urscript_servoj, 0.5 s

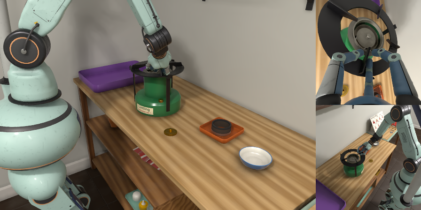R joints 20 29 121 81 47 -63, 495 6 230, 43 60 -68, 86 -50 11, 20, tips 0 -21 146, 17 8 147, -11 9 144. Torso joints 314. Base. Camera -111 -911 593, 48 75 -44, 84 -55 -1
servoj([0.3481, 0.5030, 2.1068, 1.4224, 0.8250, -1.0959])
rq_move(220)
set_thumb([0.000, -0.021, 0.146])
set_index([0.017, 0.008, 0.147])
set_middle([-0.011, 0.009, 0.144])
set_torso([0.314])
set_base([0.000, 0.000, 0.0000])

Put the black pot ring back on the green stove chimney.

servoj([0.3485, 0.4748, 2.1089, 1.3987, 0.8298, -1.0611])
rq_move(207)
set_thumb([0.000, -0.019, 0.147])
set_index([0.016, 0.010, 0.147])
set_middle([-0.025, 0.011, 0.149])
set_base([0.000, 0.000, -0.0001])
